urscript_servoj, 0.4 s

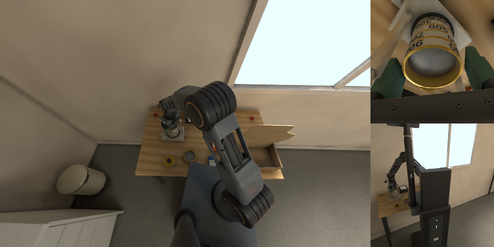R joints -48 40 99 0 42 -16, 378 355 132, 0 0 -100, 90 -44 0, 88. Torso joints 569. Base. Head 13 58. Camera 7 182 782, 52 12 -85, 23 -97 0
servoj([-0.8399, 0.6973, 1.7243, -0.0002, 0.7256, -0.2727])
rq_move(17)
set_torso([0.569])
set_base([0.000, 0.000, 0.0000])
set_head([0.2282, 1.0072])

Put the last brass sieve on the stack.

servoj([-0.8339, 0.5595, 1.7343, -0.0001, 0.8525, -0.2613])
rq_move(1)
set_base([0.000, 0.000, 0.0001])
